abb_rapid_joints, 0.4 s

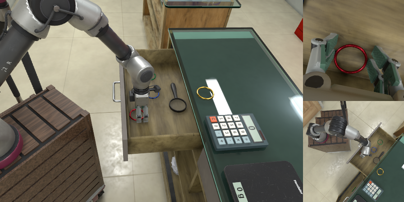R joints -71 41 105 -2 32 -153, 515 425 15, 2 2 -100, 71 -70 0, 70. Camera 937 -114 839, -39 56 -73, 78 62 6
MoveAbsJ [-70.7,40.9,105.3,-1.6,32.1,-153.2], vmax, fine, tool0;
g_MoveTo 69.6;

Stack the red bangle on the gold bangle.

MoveAbsJ [-71.3,33.8,107.0,-5.3,34.8,-147.8], vmax, fine, tool0;
g_MoveTo 67.2;
